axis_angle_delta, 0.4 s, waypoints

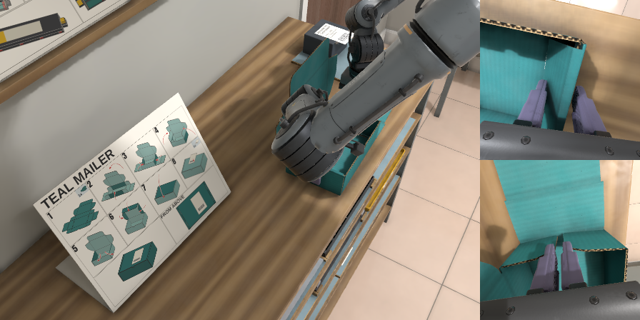R 316 -156 926, 1 0 -100, -100 -3 -1, 11. L 300 82 891, 1 -12 -99, -2 99 -12, 37. Base. Camera -25 941 1872, 38 -58 -72, -84 -55 -1

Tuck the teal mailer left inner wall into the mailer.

right position: -0.2 0.0 -0.6; rotation: 0.19 0.69 -0.70 0.8; gripper: 1.3
left position: -0.2 0.7 -1.4; rotation: 1.00 0.04 0.00 12.0; gripper: 3.6
base: 0.0 0.0 0.0
